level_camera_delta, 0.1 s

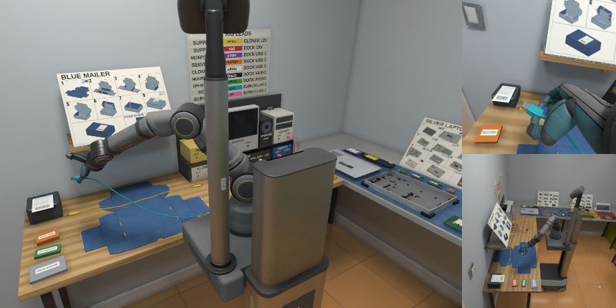R -551 514 953, -57 82 -12, -20 0 98, 4, tips 15 26 90, 16 50 92, 6 37 53. Base. Camera 753, 0 40 92, 100 1 0

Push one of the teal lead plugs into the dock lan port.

R499500500500500500496t501509495i502491494m500500500 B500492500
